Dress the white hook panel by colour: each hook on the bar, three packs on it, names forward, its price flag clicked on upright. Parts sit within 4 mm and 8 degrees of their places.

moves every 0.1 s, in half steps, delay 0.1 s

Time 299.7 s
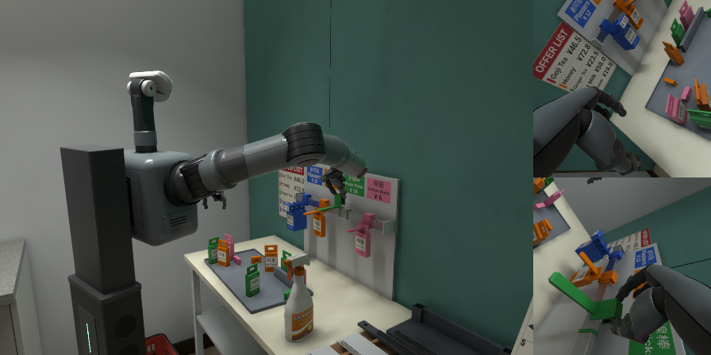C511 R565576581541587527464488592014t516526623i525568625m506545564r487542557e520520471 L434606661499598519400500493043t517494624i527413625m506457575r487460566e332579616

R515504509
hold
hold
hold
R501502498
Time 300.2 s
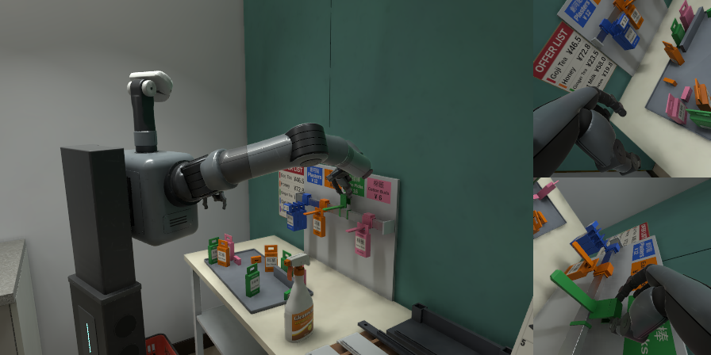C511 R568576583541587527463489592014t517525623i525568625m506545564r486543557e521520472 L434606661499598519400500493043t517494624i527413625m506457575r487460566e332579616

R501504498498500499500
R498508499
R498512499
R498518499
R500522500500498500500
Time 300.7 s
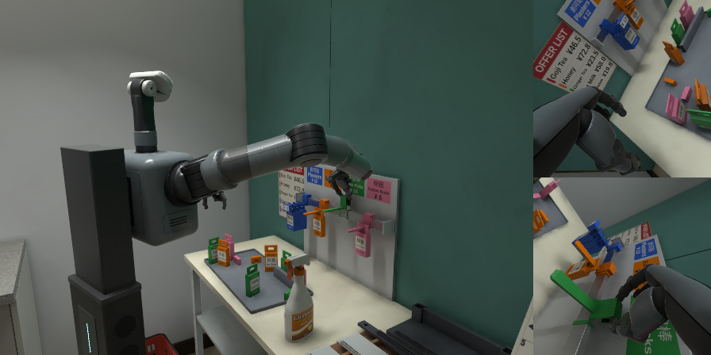C511 R568579582542587526463490592014t517525623i525568625m506545564r486543557e521521473 L434606661499598519400500493043t517494624i527413625m506457575r487460566e332579616

R500526500
R500526500
R500524500
R500522500
R498518499t501512497
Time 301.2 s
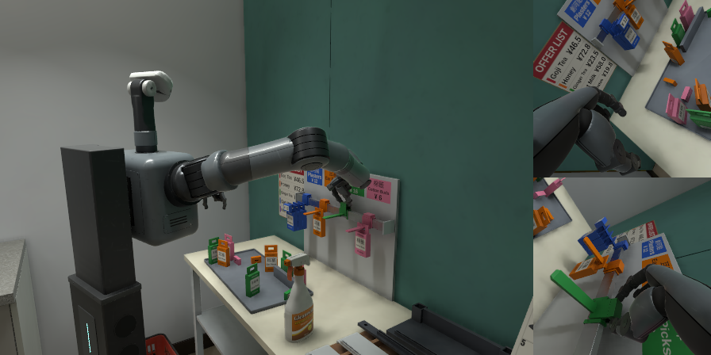C511 R568585582541587527463489592014t517525624i525568625m506545564r486543557e522523473 L434606661499598519400500493043t517494624i527413625m506457575r487460566e332579616

R498510499
R500504500
hold
hold
Rt502509498i499491498 L513502489499504502500
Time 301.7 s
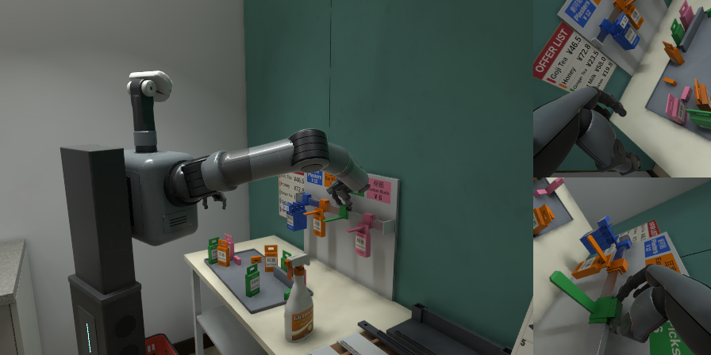C511 R568587582541587527463489592014t516526623i525568625m506545564r486543557e522524473 L434606661499598519400500493043t517494624i527413625m506457575r487460566e332579616

R500504500499500502500t501503499i500497499 L528506477497508501500
Rt500499500i500501500 L549510458496516500500
R500504500498500499500t500499500i500502500 L570514440496522500500
Rt500499500i500502500 L582518428496526500500
R500502500499500502500t500498500i500503500 L586518424494528499500
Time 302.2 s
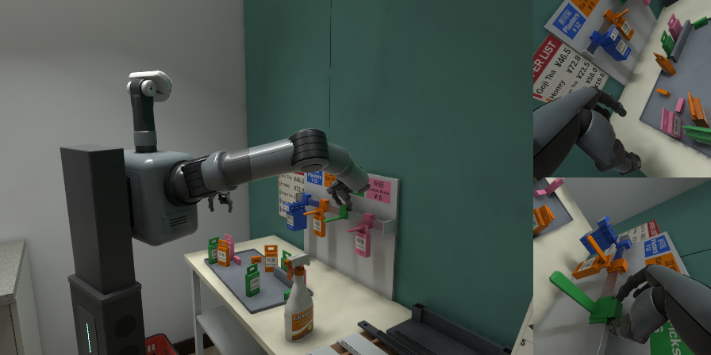C511 R568587582541587527463490592017t516523623i526569624m506545564r486543557e522524473 L449610648501599516400500509043t517494624i527413625m506457575r487460566e342583620

R493490496t500494500i500507500m500500502r500499501 L589518423493528500500
R484476488500502500500t501493500i501508500m500499505r500499505 L590518421493528500500
R479470469499506502500i501504500m500500506r500497506 L587516422494528499500
R480474448497512505500m500500506r500498507 L586516421496528500500
R490492421494522510500m500500506r500499505 L587516419495528501500
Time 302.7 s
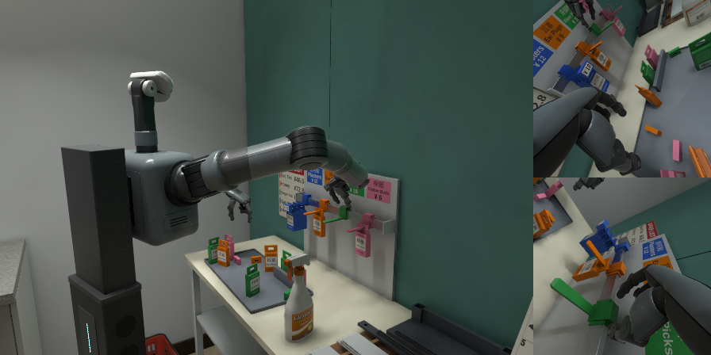C511 R565583578541588524466490593028t517516623i526577625m506544569r487540562e519521467 L471614630504599509405501532043t517494624i527413625m506457575r487460566e364588624

R499512401492530516500 L588518420495528501500
R506526391492534521500 L590518421495528501500
R506528387492536521500m500500501r500500501 L590518421495530501500
R507526385494538522500 L587518422495530501500
R506526387494536522500 L585518423495528501500
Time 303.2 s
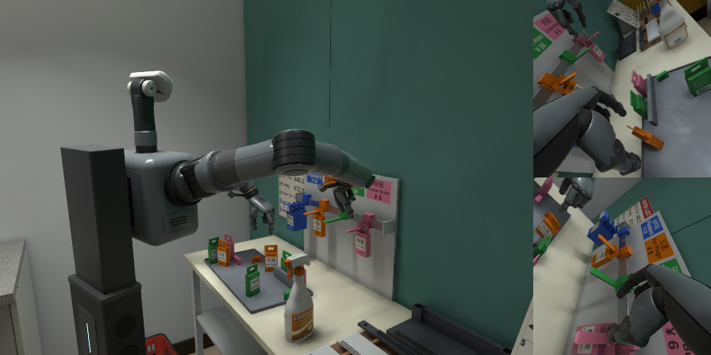C511 R564587550531595508496493600028t517516623i526576625m506544574r487540566e508524448 L495619608503600503418501557043t517494624i527413625m506457575r487460566e391587621

R506526387496536521500 L584518425495526501500
R507528385498536522500 L579522431495524501500
R507528385499536521500 L554536453497516501500
R506526387501536522500 L524544480
R506524391502534520500e451516465 L505530496499502497500
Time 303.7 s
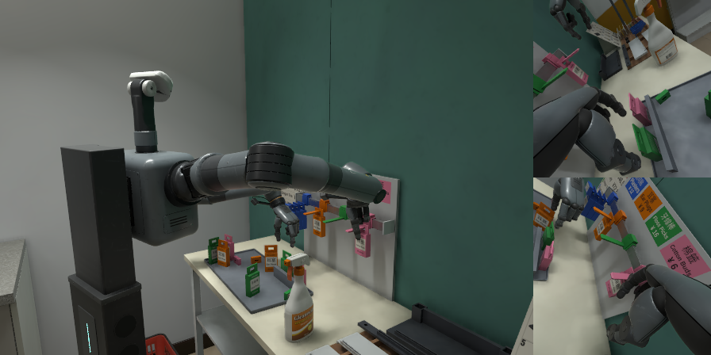C511 R565595518512599499531497595028t517516623i526576625m506544575r487540567e494528434 L514627591500600499431501572043t517494624i527413625m506457575r487460567e411585611

R504522402503532518500e457518471
R503516427502524513500 L499500502
R503512453500514507500
R504508479500506504500
R500502496
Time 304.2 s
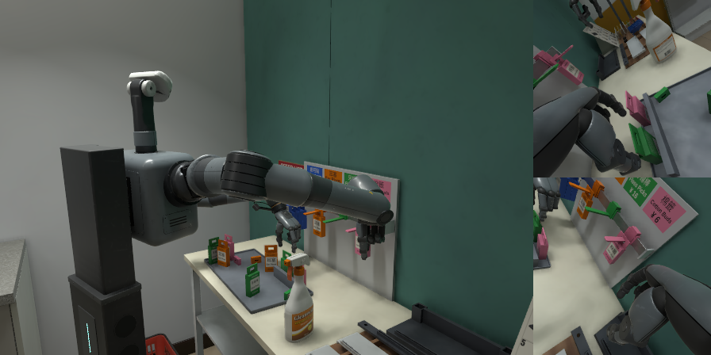C511 R566600498499600500551500586028t517516623i526576625m506544575r487540567e486531430 L515629591502600498431502572043t517494624i527413625m506457575r487460567e411585611

hold
hold
hold
hold
L500506500
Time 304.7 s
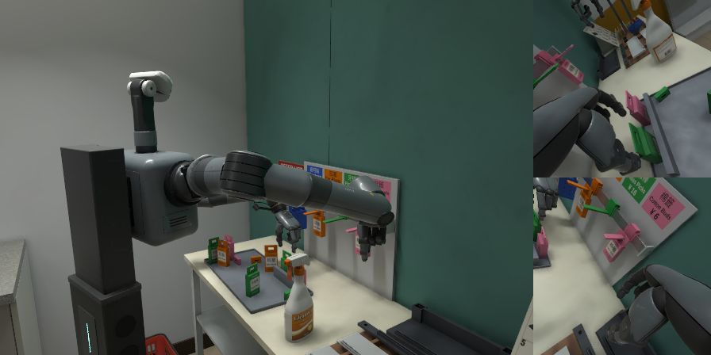C511 R566600498499600500551501586028t517516623i526576625m506544575r487540567e486531430 L514629591502600498431502572043t517494624i527413625m506457575r487460567e411585611

L500514500
L500528500
L500538500
L500544500
L500542500t500498500i500501500
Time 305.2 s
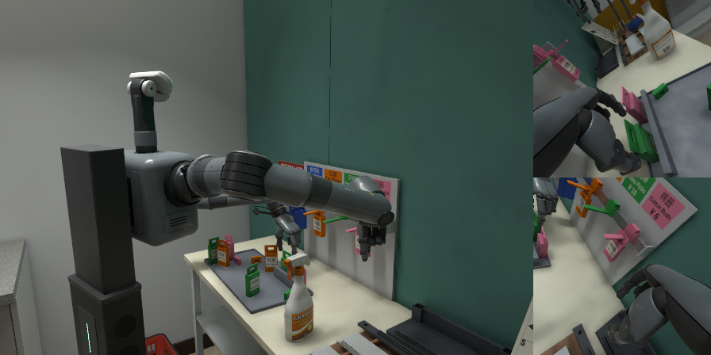C511 R566600498499600500551501586028t517516623i526576625m506544575r487540567e486531430 L515636591502600498431502572043t517494624i527413625m506457575r487460567e411587609

R500500500 L498532499t500493500i499507500
L498518499t500489500i499510500
L500508500t500490500i499510500
Lt500491500
Lt500502500i500503499
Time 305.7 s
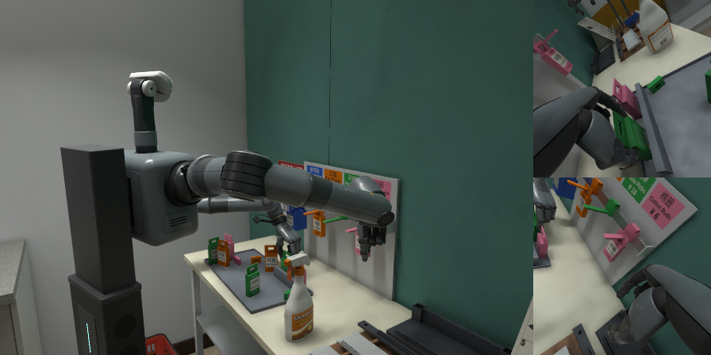C511 R566600498499600500551501586028t517516623i526576625m506544575r487540567e487531430 L515642591502600498431502572031t516486624i526422625m506457575r487460567e411589608

Lt501498500i500506499m500500498r500500498
Lt501493499i499510498m500500497r500500497
Lt501491499m500500497r500500497
L499496502t501488499i499511499m500500497r500500497
L499480502m500500497r500500497
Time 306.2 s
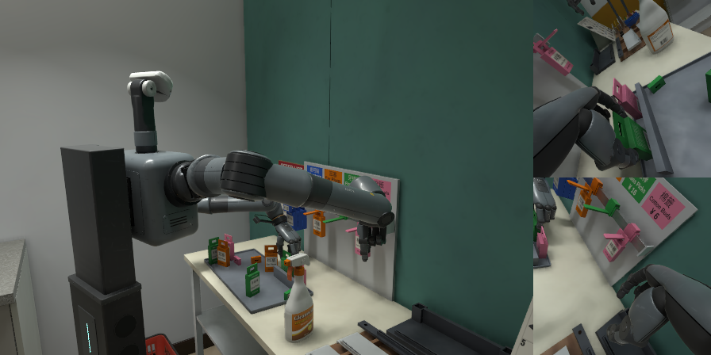C511 R566600498499600500551501586028t517516623i526576625m506544575r487540567e487531430 L515642591502600498431502572031t516487624i526424625m506457571r487460563e411589608

L498460499500498500500m500500497r500500497
L497444498500492500500t502489499i499511498m500500497r500500497
L491440495500482500500
L483458494500464500500m500500497r500499497
L476480490500446500500
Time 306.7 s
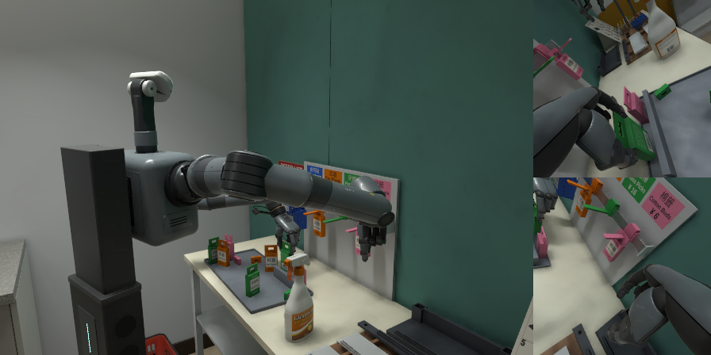C511 R566600498499600500551501586028t517516623i526576625m506544575r487540567e487531430 L513630591502600499424502565030t516487624i526424625m506456567r487460559e406589612

L470496488500436500500
L469502486500432500500m500499498r500499499
L469504486500430500500
L470502484500428500500e467552454
L469504486500428500500
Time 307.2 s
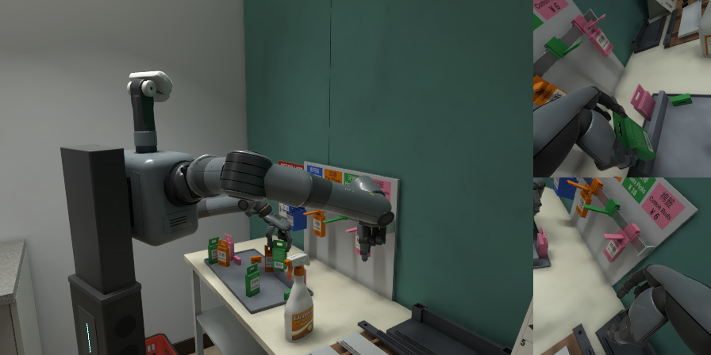C511 R566600498499600500551501586028t517516623i526576625m506544575r487540567e487531430 L505629588502600500400502510031t516487624i526424625m506455564r487458557e394602606

L469504486500430500500
L469504486502430501500
L469506486501430503500e506512475
L469506486501430503500e517496499
L471508489502432501500e522500487
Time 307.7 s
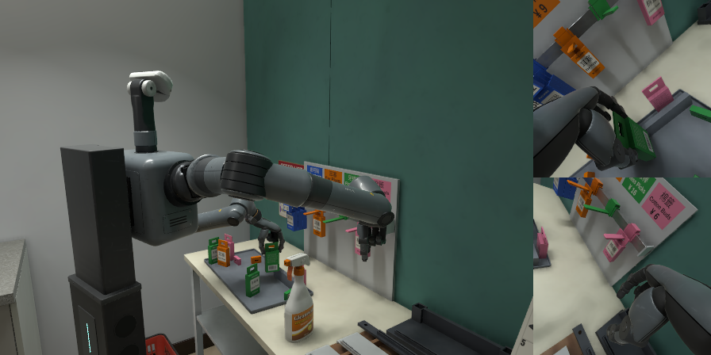C511 R566600498499600500551501586028t517516623i526576625m506544575r487540567e487531430 L497631584502600501415502447031t516487624i526424625m506455564r487458557e393608597

L476520490502444501500e516510470
L482530491502460501500
L490536496501480503500
L497536498499494502500
L500524500
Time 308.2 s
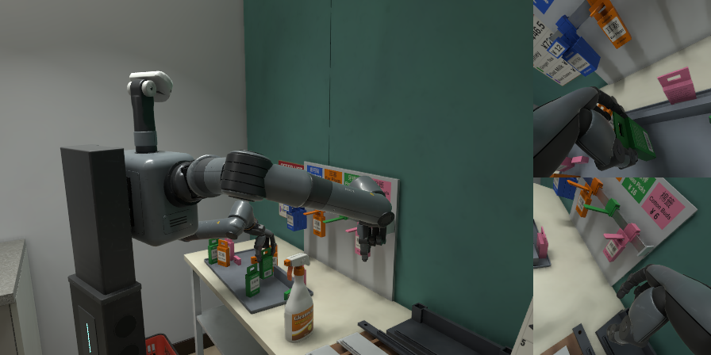C511 R566600498499600500551501586028t517516623i526576625m506544575r487540567e486531430 L492637582501600503441503419031t516487624i526424625m506455564r487458557e394610591

hold
hold
hold
L500502500
L500506500500498500500
L500512500
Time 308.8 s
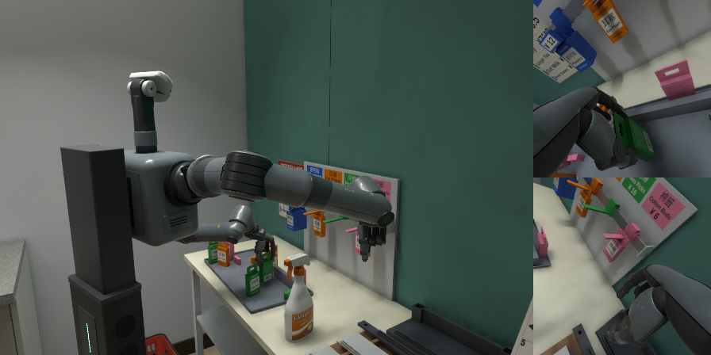C511 R566600498499600500551501586028t517516623i526576625m506544575r487540567e487531430 L492640582501600502442502419031t516487624i526424625m506455564r487458557e394611591

L502514501500496500500
L502512501
L500508500t503489499r500499500
hold
hold
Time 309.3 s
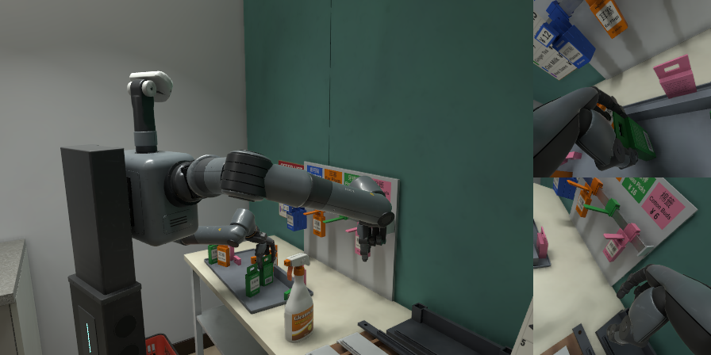C511 R566600498499600500551501586028t517516623i526576625m506544575r487540567e487531430 L492642582501600502443502418031t517487624i526424625m506455564r486457557e393611590

L500500500
hold
Lt501492499i499508499
Lt501497500i500503500
Lt500501500i500499500
Lt500501500i500499500
Lt500502500i500498500
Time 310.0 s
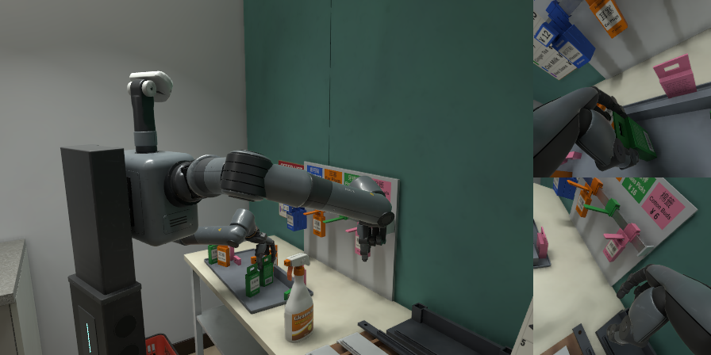C511 R566600498499600500551501586028t517516623i526576625m506544575r487540567e487531430 L492643582501600502443502418033t517489624i526422625m506455564r486457557e393611590

Lt500502500i500498500
Lt500505500i501493500m500500502r500501501
L500498500t500506500i501492500m500501506r500501505
L500488500t500503500m500500506r500503507
L500474500m500500506r500502507
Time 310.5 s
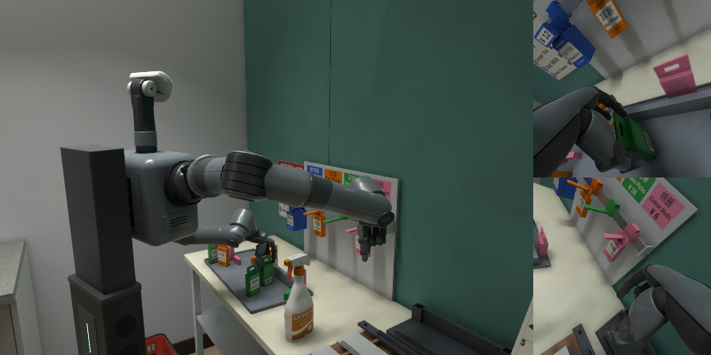C511 R566600498499600500551501586028t517516623i526576625m506544575r487540567e487531430 L492642582501600502443502418043t517494624i527414625m506456569r487459561e394611590

L500458500500504500500m500500505r500501505
L500444500502510504500m500500504
L500450500507524507500m500500503e514482527
L499466497513540510500r500500501
L499480497518554513500
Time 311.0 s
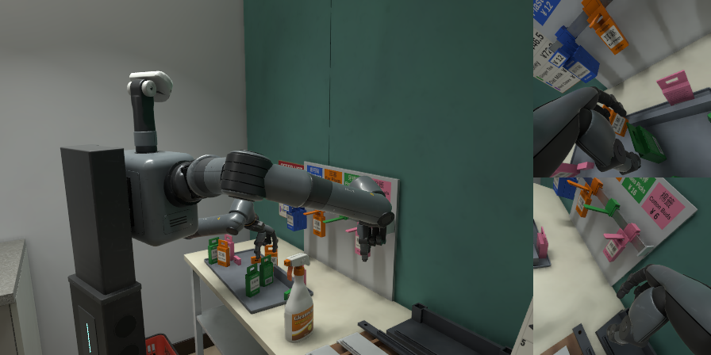C511 R566600498499600500551501586028t517516623i526576625m506544575r487540567e487531430 L492630582497600508429503430043t517494624i527413625m506456575r487460566e396608595

L499490497522564514500
L500494496524568510500
L498494496526568507500e481466558
L498494496527570502500
L497496498526570500500
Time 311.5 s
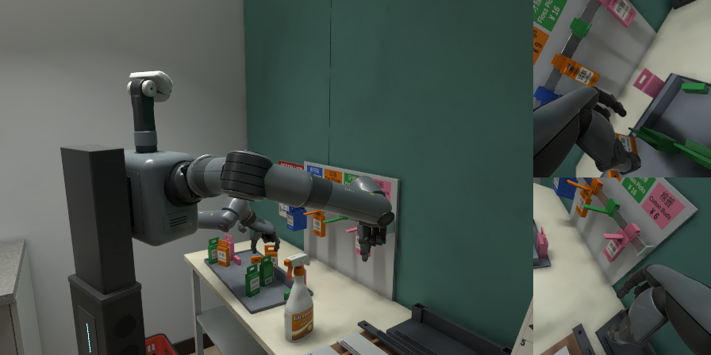C511 R566600498499600500551501586028t517516623i526576625m506544575r487540567e487530430 L492627581502594533401506486043t517494624i527413625m506456575r487460567e392599609

L495496497525568497500
L494494499524568491500
L493496500523568489500e455452555
L492496502522568487500
L492496502518570485500
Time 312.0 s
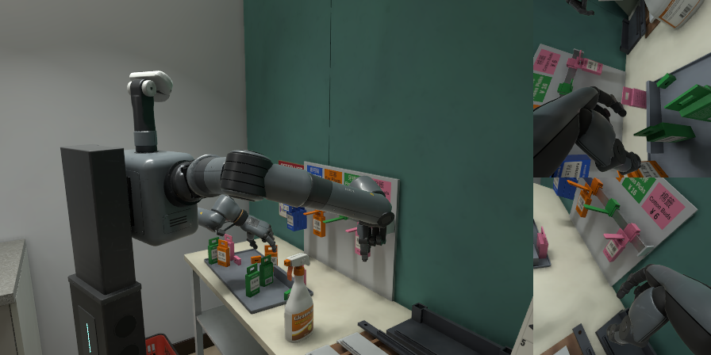C511 R566600498499600500551501586028t517516623i526576625m506544575r487540567e487531430 L492626581534583544414509550043t517494624i527413625m506456575r487460567e382588623

L493498503515570483500
L494498506510570483500
L494498506508572484500
L496498507505572484500
L499498509502572485500
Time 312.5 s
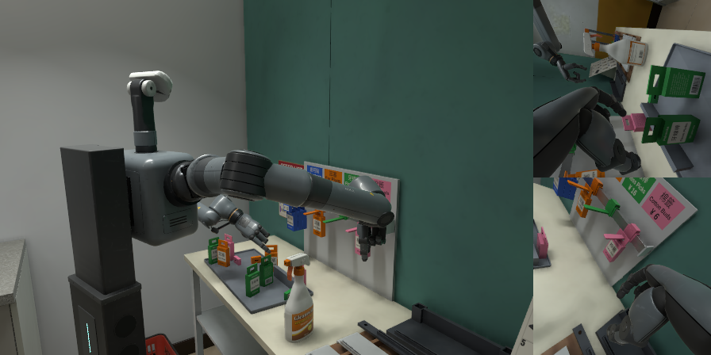C511 R566600498499600500551501586028t517516623i526576625m506544575r487540567e487531430 L491624581568571518465510593043t517494624i527413625m506456575r487460567e378565634

L500496512499572486500e580360511
L501496514497572489500
L502498513496572491500
L503498511496574491500
L501502510497574493500
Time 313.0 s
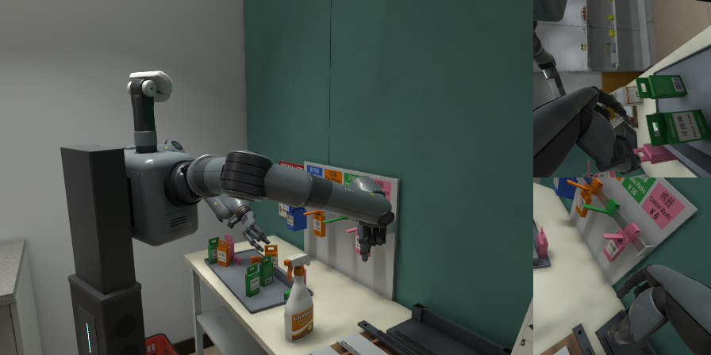C511 R566600498499600500551501586028t517516623i526576625m506544575r487540567e486531430 L492623581572561467532512594043t517494624i527413625m506456575r487460567e399541632

L504506509496570495500
L504522505498550496500
L503540499498526499500
L501534498
L499514497500502500500
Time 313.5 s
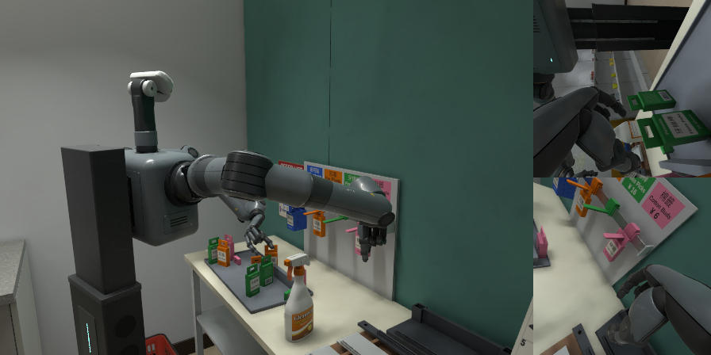C511 R566600498499600500551501586028t517516623i526576625m506544575r487540567e486531430 L492629582556558441565513575043t517494624i527413625m506456575r487460567e413549625

hold
hold
L502506501
L502514501e506504494
L500526500
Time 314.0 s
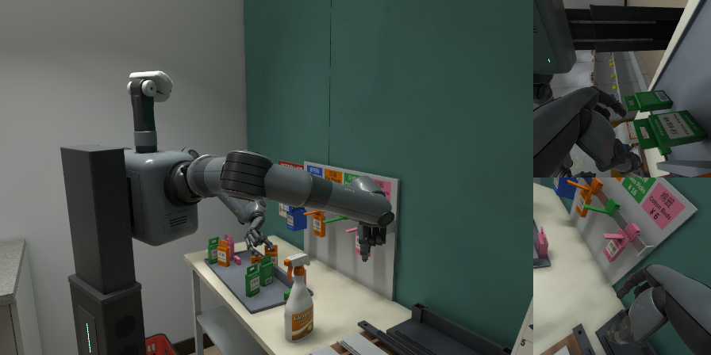C511 R566600498499600500551501586028t517516623i526576625m506544575r487540567e487531430 L492630582556558441565513575043t517494624i527413625m506456575r487460567e414550624

L500536500500498500500
L498542499
L500538500500498500500t500499500i500501500
L501528498t500493500i499507500
L501518498t500490500i499511500
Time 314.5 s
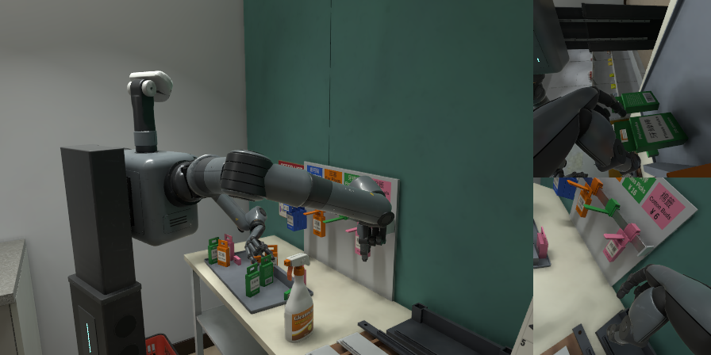C511 R566600498499600500551501586028t517516623i526576625m506544575r487540567e487531430 L492640581557558442564513576040t517492624i527416625m506456575r487460567e416558622

L500508500t500491500i499511500
Lt500492500i500505500
Lt501501500i500503499
Lt501497500i499506499m500500498r500500498
Lt501493499i499510498m500500497r500500497
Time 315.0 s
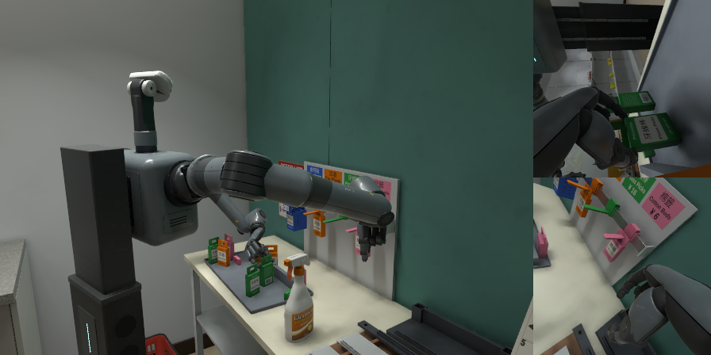C511 R566600498499600500551501586028t517516623i526576625m506544575r487540567e487531430 L492641581557558442564513576032t516488624i526423625m506456574r487460566e416558621

Lt501491499m500500497r500500497
L500498500t501489499i499511499m500500497r500500497
L500484500m500500497r500500497
L500466500500498500500t502489499i499511498m500500497r500500497
L503442499500496500500m500500497r500500497
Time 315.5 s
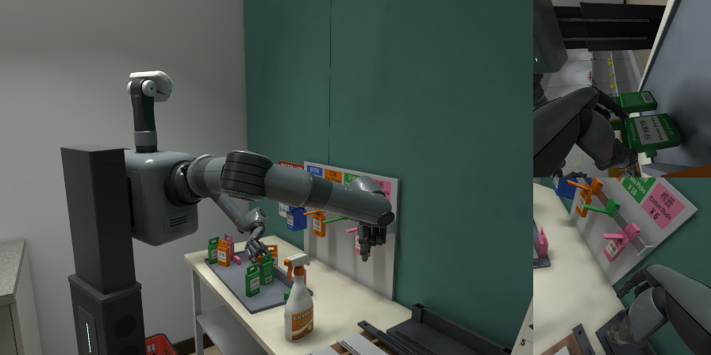C511 R566600498499600500551501586028t517516623i526576625m506544575r487540567e487531430 L492637581557558442563513576031t516487624i526424625m506456569r487460561e415556623

L508422495500492500500
L521420489500480500500m500500497r500499497
L535430481500466500500
L551444470498452499500m500500497
L564452464498440499500m500499498r500499499
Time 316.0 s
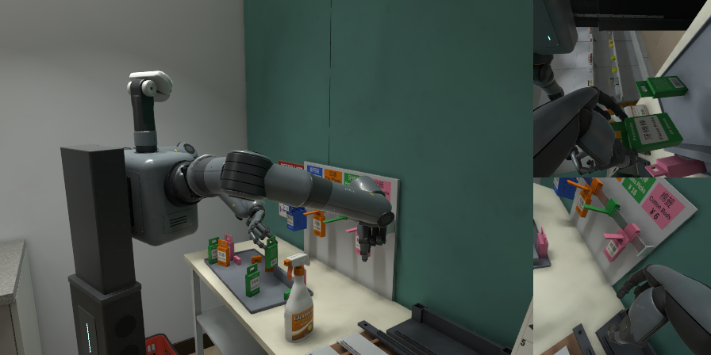C511 R566600498499600500551501586028t517516623i526576625m506544575r487540567e487531430 L500619578570558458543513589031t516487624i526424625m506456565r487459557e407543629

L572458462500432500500
L576460460501428498500
L577462455501428498500
L578462456501428498500
L580462462500430500500
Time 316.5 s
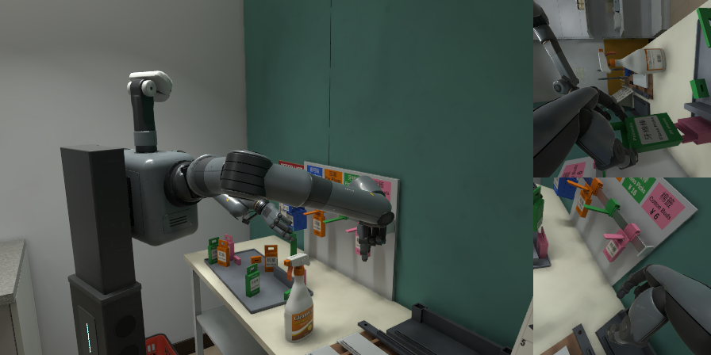C511 R566600498499600500551501586028t517516623i526576625m506544575r487540567e487531430 L521608569581558509481512597031t516487624i526424625m506455564r487458557e404559629

L579464471498434499500
L574472487499448497500
L567482501501466498500
L552492511501484498500
L534498514
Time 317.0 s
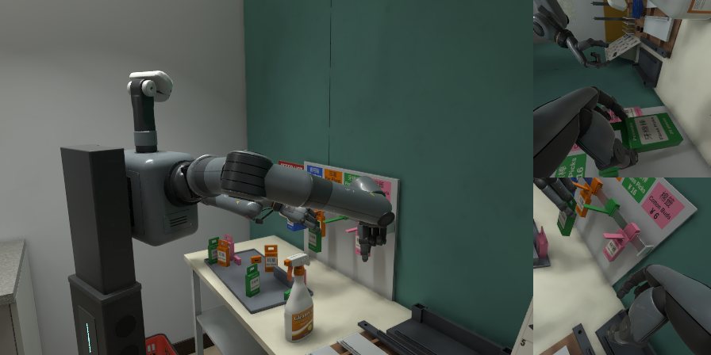C511 R566600498499600500551501586028t517516623i526576625m506544575r487540567e487531430 L539601568571559539444513582031t516487624i526424625m506455564r487458557e416576614

L517502510
hold
hold
hold
L502500501501498498500
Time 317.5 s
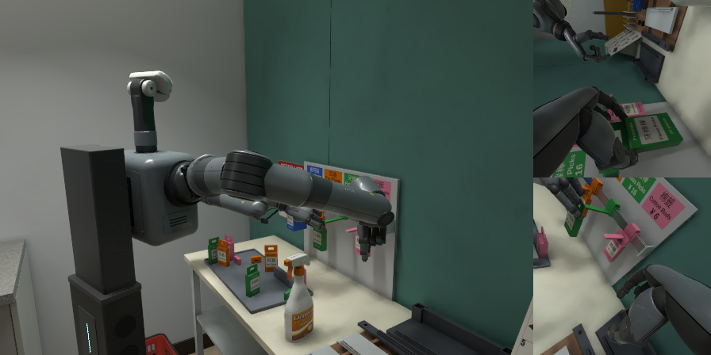C511 R566600498499600500551501586028t517516623i526576625m506544575r487540567e487531430 L541602569571558539444513582031t516487624i526424625m506455564r487458557e417576613

L505500503
L510500506500498500500
L516500508500498500500
L523500512
L532498517
